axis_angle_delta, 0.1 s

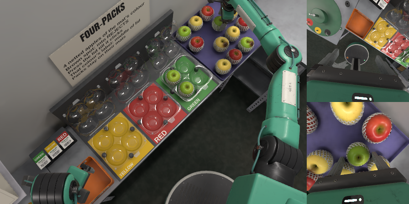R 398 -910 65, 6 -5 -100, 38 -92 7, 82. L 576 73 406, 0 0 -100, 0 -100 0, 110. Base. Camera 380 -12 1193, 13 -29 -95, -92 -40 0

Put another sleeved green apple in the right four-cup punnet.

right position: -0.1 -0.1 -1.0; rotation: 0.72 0.69 0.08 0.1; gripper: 7.9
left position: -0.1 0.0 0.0
base: 0.0 0.0 0.0
